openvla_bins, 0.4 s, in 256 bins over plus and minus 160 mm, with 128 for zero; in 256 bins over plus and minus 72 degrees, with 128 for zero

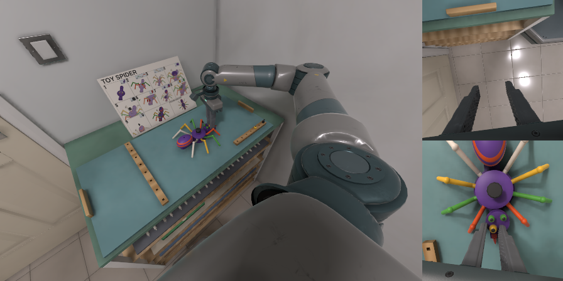R -2 -84 766, 0 65 76, -47 -67 58, 22. L -570 264 378, 0 65 76, 67 56 -48, 50. Base. Head -39 49. Camera 1388, 0 -65 -76

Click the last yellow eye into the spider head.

132 116 115 128 128 128 45 128 128 128 128 128 128 100 128 128 128 128 128
